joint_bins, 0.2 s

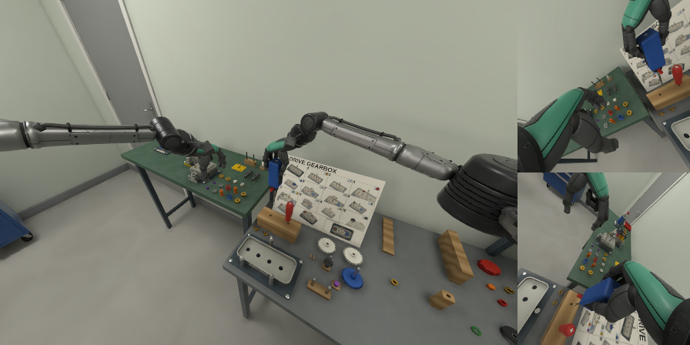R joints 85 31 -83 73 92 -56 -14, 598 -58 345, 1 0 -100, 60 80 1, 35, tips 16 21 124, 20 71 125, 4 71 126, -13 69 121, -28 66 109. L joints 114 46 -123 96 83 -35 32, 578 154 353, 8 -3 -100, -90 42 -9, 69, tips 15 -5 124, 24 -89 126, 6 -89 125, -10 -40 66, -21 -39 60. Torso joints 390. Base. Head 0 35. Camera 96 0 704, 80 0 -59, 0 -100 0

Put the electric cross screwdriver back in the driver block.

118 112 126 96 143 134 89 55 128 128 128 128 128 128 128 128 128 128 128 128 128 128 128 128 128 128 128 128 128 128 184 128 128 128 128 128 128 128 128 128 128 128 128 128 128 128 128 128 128 128 128 128
